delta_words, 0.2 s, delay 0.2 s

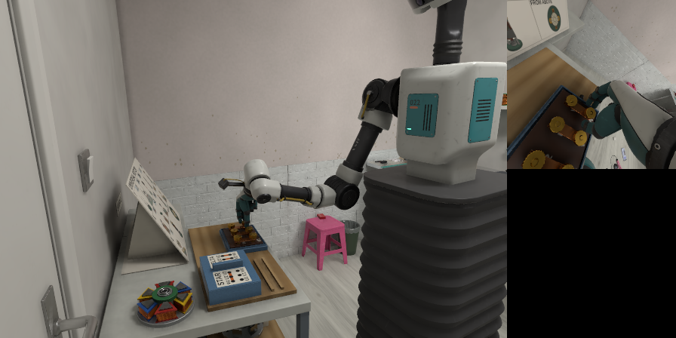R -43 432 1044, 0 100 -1, -30 1 95, 33, tips 15 22 124, 24 70 125, 6 71 125, -10 41 59, -22 41 53. Base. Camera 493, -1 23 97, 100 3 0

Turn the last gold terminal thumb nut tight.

R right 3 up 2 away 3 tipaway 1 ccw 55 tipleft 1 open 2t500500500i500501500m500501500r500499505l501499505 B500500500
